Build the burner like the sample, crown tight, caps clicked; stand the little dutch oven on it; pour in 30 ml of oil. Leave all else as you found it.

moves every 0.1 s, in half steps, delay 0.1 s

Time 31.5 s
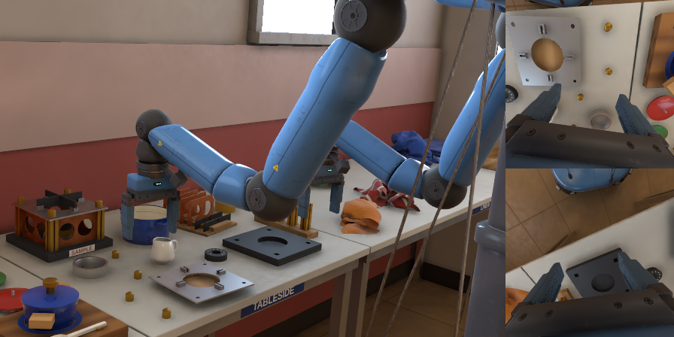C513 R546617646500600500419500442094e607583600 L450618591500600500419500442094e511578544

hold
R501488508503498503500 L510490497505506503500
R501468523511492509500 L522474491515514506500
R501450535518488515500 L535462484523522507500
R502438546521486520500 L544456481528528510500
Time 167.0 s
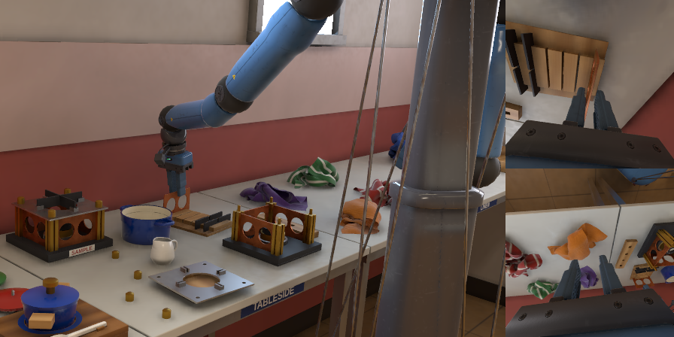C513 R609597715465591523445500416034e633576628 L450635728509599514416500554019e489546660

L499502498
L499498498503500501481
hold
hold
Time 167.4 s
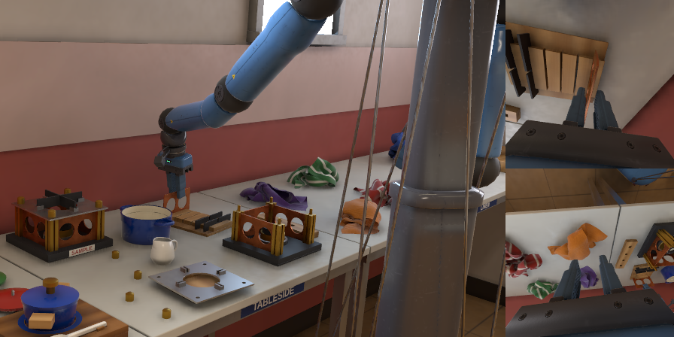C513 R609597715465591523445500416034e633576628 L450635727509598515416499554019e489547659

hold
hold
hold
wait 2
L500480500
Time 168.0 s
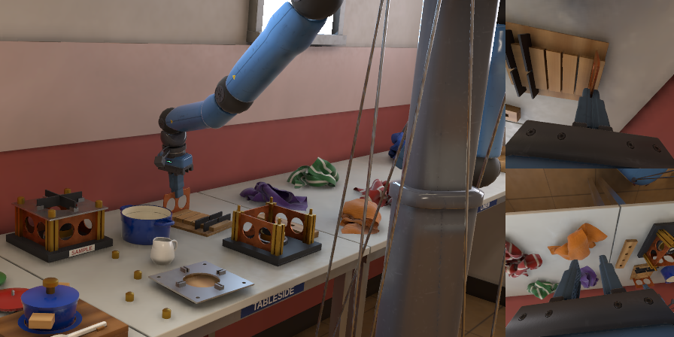C513 R609597715465591523445500416034e633576628 L450635727509598515416499554003e489547659

L502456499
L508438498505500503500
L514426491508502506500
L522418484508504506500
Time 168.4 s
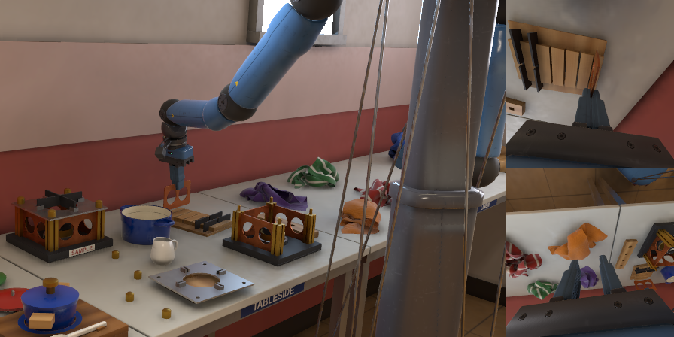C513 R609597715465591523445500416034e633576628 L451624727507598517416497554003e495556652

L529408478510504505500
L542416467510504505500
L559436455508504504500
L572458445505504503500
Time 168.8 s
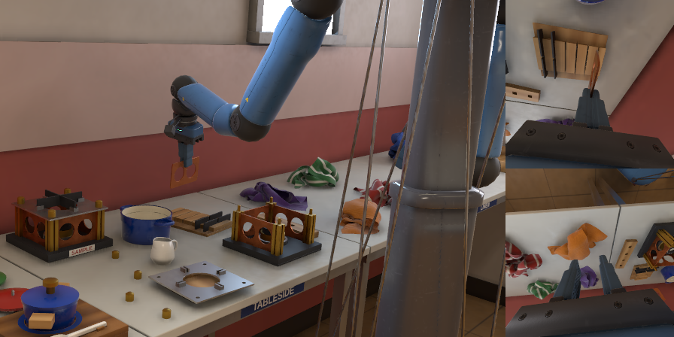C513 R609597715465591523445500416034e633576628 L461605719503597525418488556003e504565641

L581480438502504499500
L586494434501504497500
L586498434
L586500434499504498500
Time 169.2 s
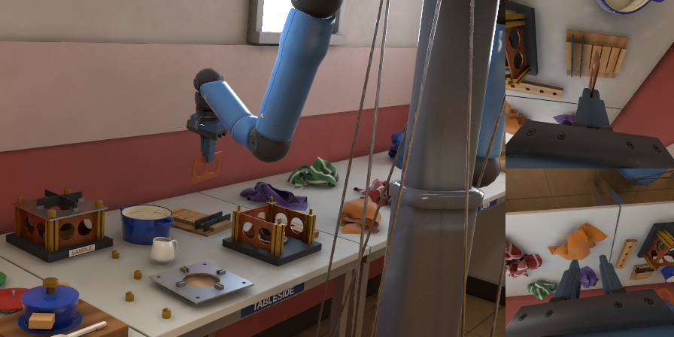C513 R609597715465591523445500416034e633576628 L479602705503596527419487558003e516573626

L584502435
L586502434501504497500
L586500434501504497500
L586500434499504496500
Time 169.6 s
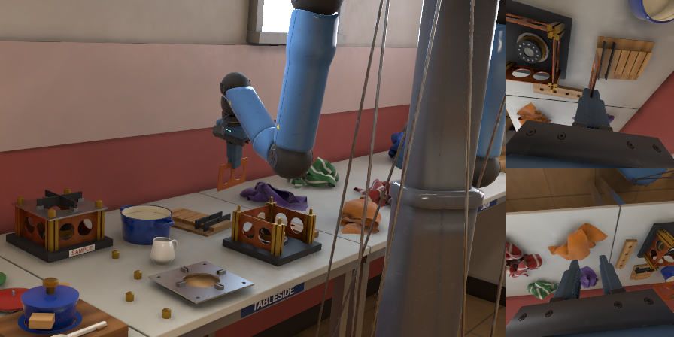C513 R609597715465591523445500416034e633576628 L498602691505596527421487560003e527576608

L586500434496504495500
L585502432494504496500
L585506432492504496500
L583512433490504495500
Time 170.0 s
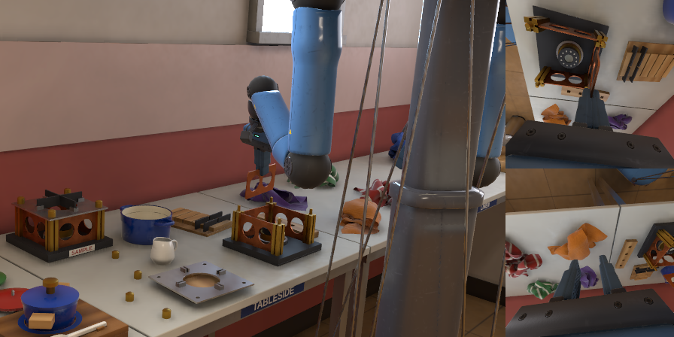C513 R609597715465591523445500416034e633576628 L517602676508597523422492562003e533575591

L581520433488504495500
L568526444488504495500
L548528461491502497500
L528522476493502498500
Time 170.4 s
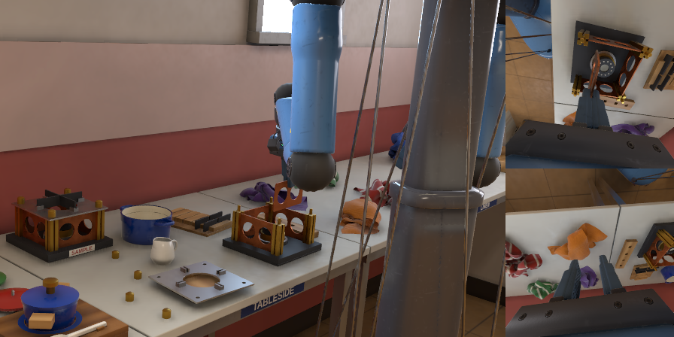C513 R609597714465591523445500416034e633576628 L532607664511598515424499564003e530572579

L512510492
hold
hold
hold
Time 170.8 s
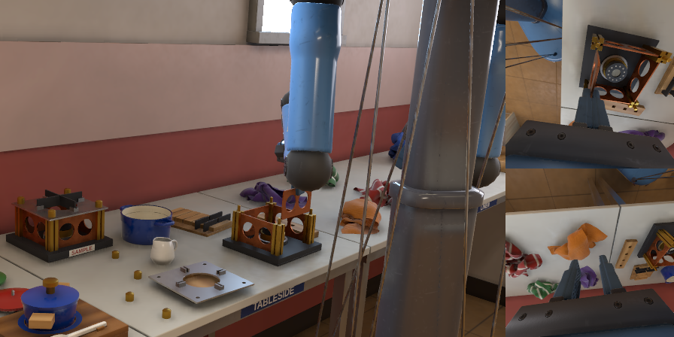C513 R609597715465591523445500416034e633576628 L534609663511598513424500565003e530572578

L499500498
L499504498
L500508500
L502510499
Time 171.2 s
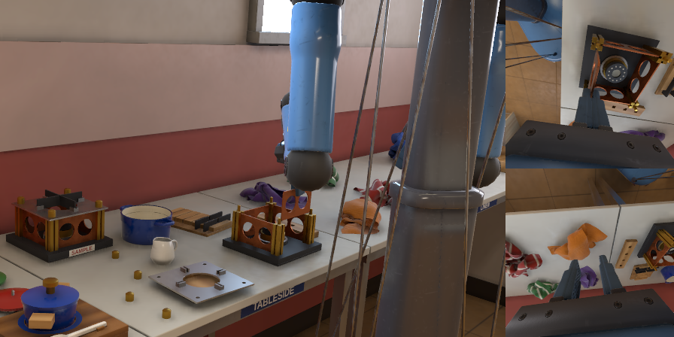C513 R609597715465591523445500416034e633576628 L534610663511598514424500565003e530572578

L502508499
L500508500
L500508500500498500500
L500506500
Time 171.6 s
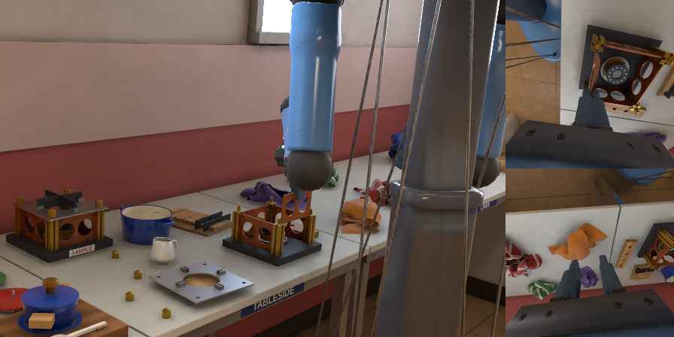C513 R609597715465591523445500416034e633576628 L534612663511598513424500565003e530572577

L500506500
L500508500
L500506500
L500502500
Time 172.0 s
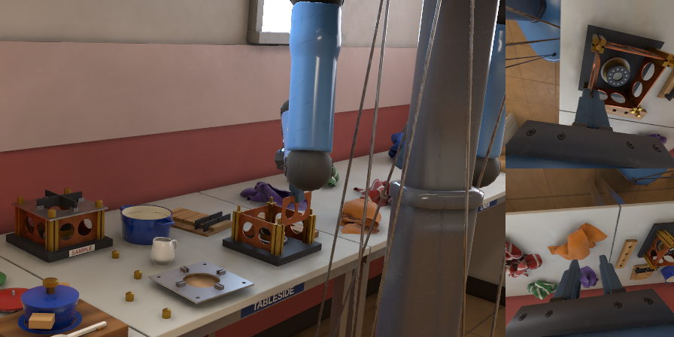C513 R609597715465591523445500416034e633576628 L534614663511598513424500564003e530572577

hold
hold
L500514500
L500530500
L500536500
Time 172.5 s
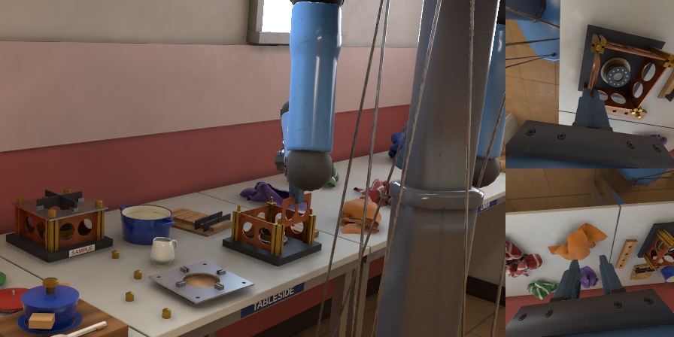C513 R609597715465591523445500416034e633576628 L534617663511598513424500564003e530572576

L499538498
L499538498
L500536500
L500532500
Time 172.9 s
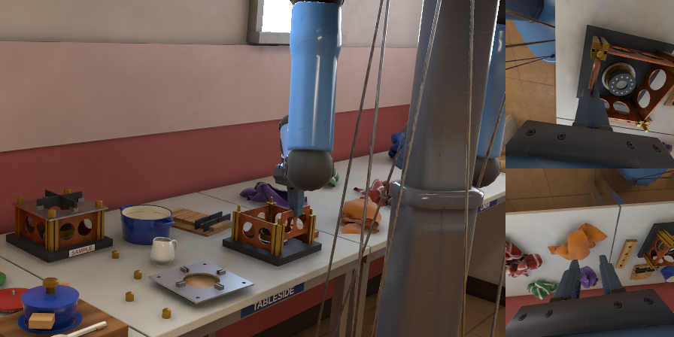C513 R609597715465591523445500416034e633576628 L534626663511598513424500564003e530571575

L500528500
L500520500
L499510498
hold
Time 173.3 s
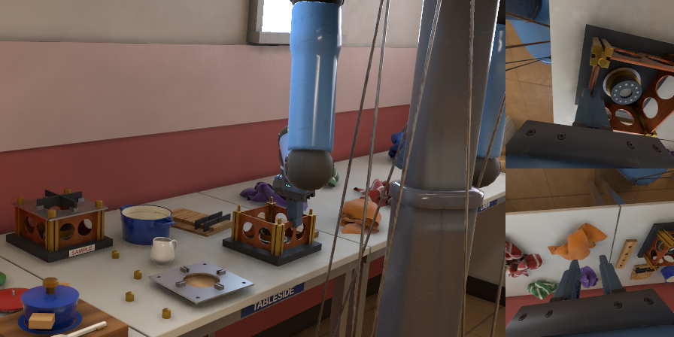C513 R609597715465591523445500416034e633576628 L534631663511598514424500565003e530571575

L500500500
hold
hold
L500500500500500500513
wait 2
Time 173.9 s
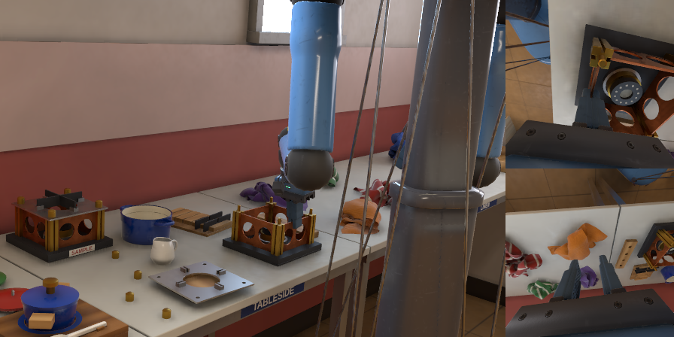C513 R609597715465591523445500416034e633576628 L534631663511598514424500565004e530571575

hold
hold
hold
L500480500
L498458501
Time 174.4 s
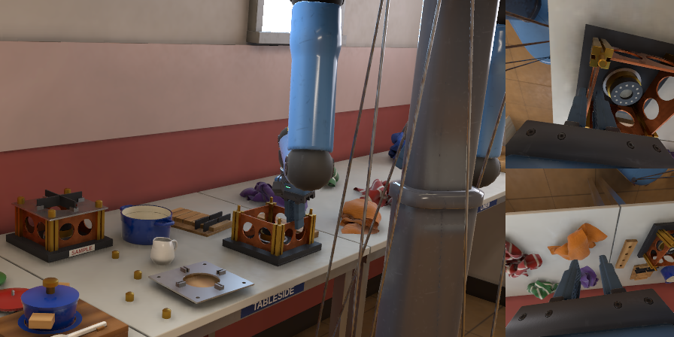C513 R609597715465591523445500416034e633576628 L534629663511598513424500565016e530571575

L485446505502498499500
L468442512503496497500
L446442522508492493500
L427444528512490492500
